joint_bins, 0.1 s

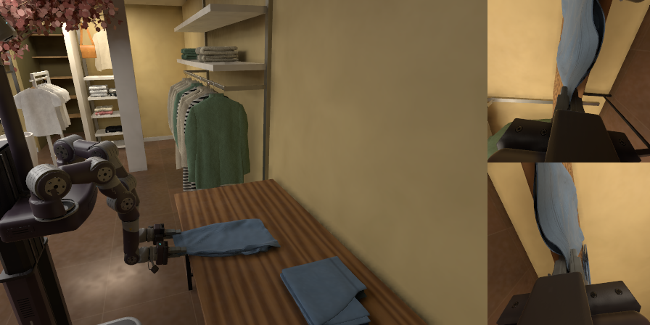R joints -31 95 50 42 32 -86 -86, 476 -80 14, 99 -3 -16, 16 -1 99, 9. L joints -30 95 47 46 28 -88 -86, 473 73 13, 99 -3 -17, -17 0 -99, 7. Torso joints 863. Base. Camera 370 -1205 877, 32 88 -36, 94 -34 -1

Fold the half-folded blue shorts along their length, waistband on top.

130 110 135 143 124 136 129 19 129 110 134 143 125 137 129 17 128 128 128 128
